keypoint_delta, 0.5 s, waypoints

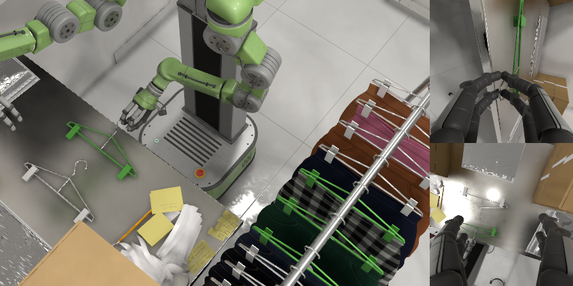R -639 1551 869, 4 99 -15, -93 9 36, 126, tips 18 -74 147, 18 74 147, -18 74 147, -18 -74 147. L -291 1872 1018, -60 58 -55, -43 -82 -39, 0, tips 18 6 147, 18 -7 147, -18 -6 147, -18 7 147. Camera 1905, 1 89 45, 100 -1 0

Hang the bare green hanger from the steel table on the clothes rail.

R500500500500500500500500500 L520456519t500497499i500505498m500502498r500497498
